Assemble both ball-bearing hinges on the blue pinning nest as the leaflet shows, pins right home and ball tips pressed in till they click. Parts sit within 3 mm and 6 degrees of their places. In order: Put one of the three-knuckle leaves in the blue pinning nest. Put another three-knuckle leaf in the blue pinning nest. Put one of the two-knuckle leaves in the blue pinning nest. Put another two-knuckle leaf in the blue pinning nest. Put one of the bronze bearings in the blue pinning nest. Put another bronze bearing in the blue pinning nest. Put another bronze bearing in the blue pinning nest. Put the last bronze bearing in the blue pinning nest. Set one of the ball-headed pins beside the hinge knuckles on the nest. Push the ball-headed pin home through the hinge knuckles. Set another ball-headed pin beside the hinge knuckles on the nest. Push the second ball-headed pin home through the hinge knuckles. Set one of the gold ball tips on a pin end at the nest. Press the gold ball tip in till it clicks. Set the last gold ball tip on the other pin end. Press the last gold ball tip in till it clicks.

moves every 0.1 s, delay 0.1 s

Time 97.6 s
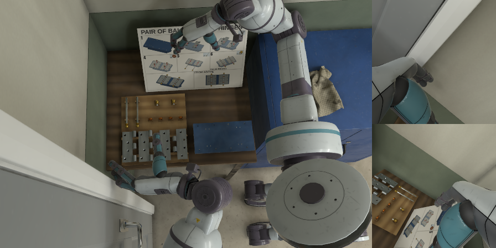C573 R508767401500600500400500496119t521486652i530630654m506630655e599797439 L463731299453537580582485555119t521513652i530370654m506370654e488758172

hold
R500499500 L500498500e499502503
R500495500e497498500 L501494500e496510510
R501490500e495494500 L501490500e494514515
R501484500e495490500 L501485501e494512517
R500480500e496484500 L500480501e496506517
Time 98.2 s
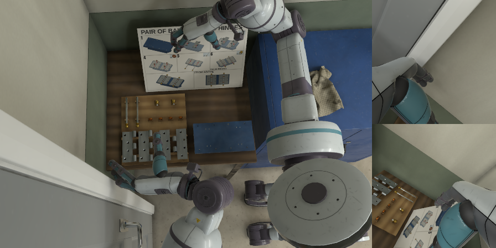C573 R508764401500600500400500496119t521486652i530630654m506630655e598796439 L464728298453537580582485555119t521513652i530370654m506370654e486761176

R500476501e496479500 L500476502500500501500e498500517
R500474501e496477501 L500474501e498497517
R500502501 L500501502500500500500e500500499
R499499502
hold
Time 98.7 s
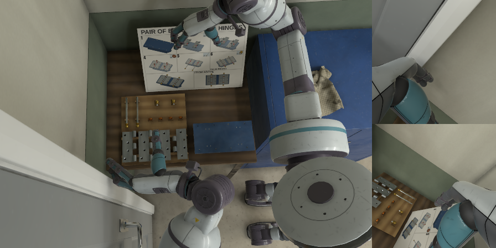C573 R508758401500600500400500496119t521486652i530630654m506630655e597791439 L464722298453536580582485555119t521514652i530370654m506370654e485764182

hold
hold
hold
B498503497
B493508490
B486515481
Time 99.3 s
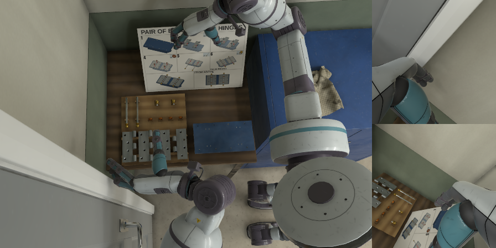C573 R508758401500600501400500496119t521486652i530630654m506630655e597790438 L464722298453536580582485555119t521514652i530370654m506370654e485762181

B479522472
B474528465
B470532460
B468535456
B467537454
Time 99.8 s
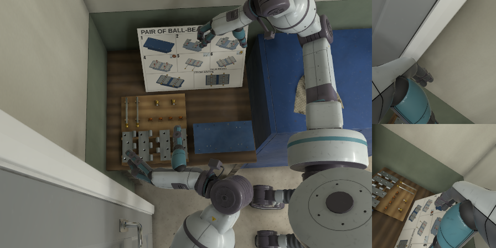C573 R534758401500600500400500507119t521486652i530630654m506630655e626790428 L480722303462536585588485546119t521514652i530370654m506370654e488762184

B468537454
B469535457
L499500499 B471531461
B475527466
B481521473
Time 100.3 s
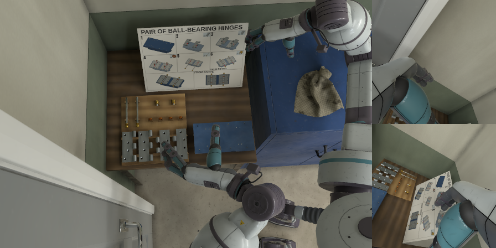C573 R573758394500600500403500522119t521486652i530630654m506630655e668790407 L504722306476536590594485531119t521514652i530370654m506370654e493762187

B487514481
B494507491
hold
hold
hold
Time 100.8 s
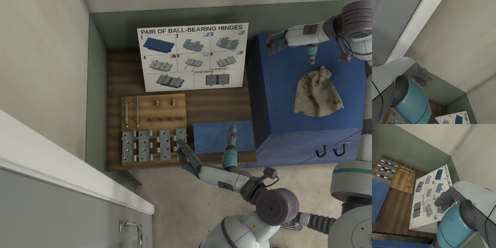C573 R587758390500600501404500528119t521486652i530630654m506630655e682790397 L512722307481536591596485526119t521514652i530370654m506370654e494762188

hold
hold
hold
hold
hold
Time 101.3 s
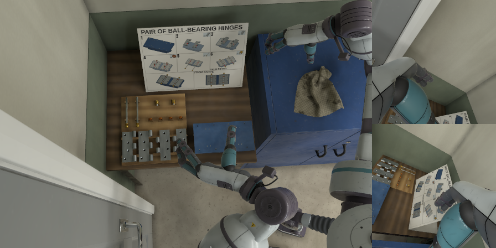C573 R586758390500600500404500528119t521486652i530630654m506630655e682790398 L512722307481536591596485526119t521514652i530370654m506370654e494762189

hold
hold
hold
R500496500e498498500 L501496500e501507509
R500491500e496495501 L501490500e502512518
R500485500e495489501 L500484500e504510521
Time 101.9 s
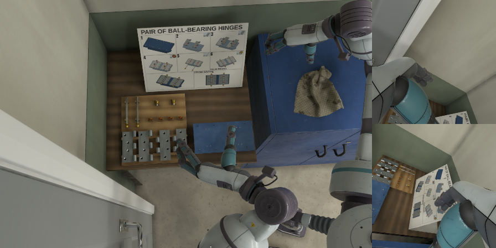C573 R586758390500600500404500528119t521486652i530630654m506630655e682790398 L512721307481536591596485526119t521514652i530370654m506370654e494763190

R501481500500500500500e496485501 L500481500e505505520
R501475500e496479501 L501475500e506498520
R501471499e496476502 L502472500500500501500e507495521
R500470499e496474502 L501470500e507491519
R500474500e498477501 L500474500e507490513
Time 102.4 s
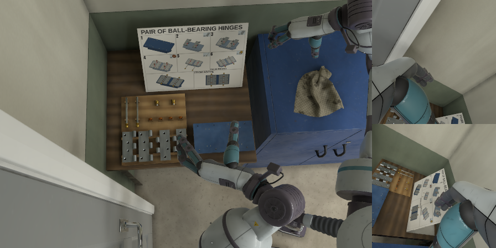C573 R587746390500600500404500528119t521486652i530630654m506630655e679781398 L512710307481537591596486525119t521514652i530370654m506370654e497764201

R500476500500500501500e499478500 L500475500e507489511
R501476500e500478500 L501476500e507487510
R501478500e500479500 L501477500501499501500e507487508
R501478500e499479500 L501478500e507488507
R500478500e500479500 L501478500e508487506
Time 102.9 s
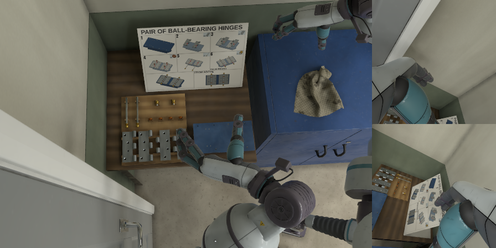C573 R587733390499600500404499528119t521486652i530630654m506630655e679769399 L513696307481536591596486526119t521514652i530370654m506370654e501758207

R500477500e501478499 L501478500e508486506
R501478500e501478499 L501477500e509486506
R501477500e501477499 L501476500e510486505
R501476500501500501500e502476499 L501475500e511485505
R501476499e503476499 L501476500e512486505
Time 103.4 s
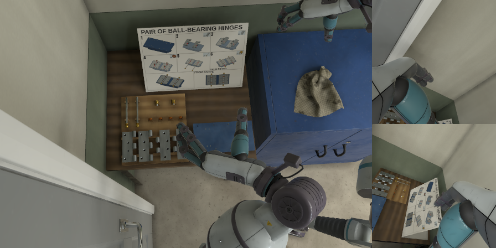C573 R587721390499600500404499528119t521486652i530630654m506630655e679757398 L513684307480536591596487526119t521514652i530370654m506370654e505750210

R501477499e503476499 L501477500e513487505
R500479500e503477498 L500479500e514488503
R500480500e503477498 L499480500e516490504
R499481500500500500500e504477498 L499481501500500500500e519493506
R499484501e505478497 L499485501e521497504
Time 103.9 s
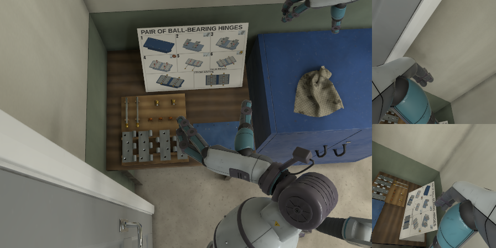C573 R587709390499600501404498528119t521486652i530630654m506630655e681744398 L513672307480536591596487526119t521514652i530370654m506370654e512743212

R498490501500500499500e506483497 L497492501e522501502
R498497501e503491498 L496499501500500499500e519509507
R498502500500500499500e499499499 L496504501e512512511
R498503501 L497505502500499499500e505508508
L499498501500499500500
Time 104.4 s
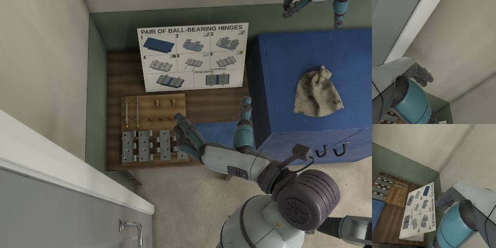C573 R587706390501600500404501528119t521486652i530630654m506630655e683737396 L512669307482536591596485525119t521514652i530370654m506370654e522746216

hold
hold
hold
Ri498500500m500484500
Ri495500500m500452488
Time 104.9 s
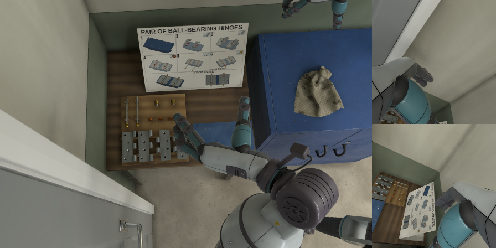C573 R586705390500600501404500528119t521486652i530630654m506630655e683737397 L512669307481536591595485526119t521514652i530370654m506370654e522746216

Ri493500499m502431459
Ri494500499m503444442
Rm503473453
hold
Rm500499493
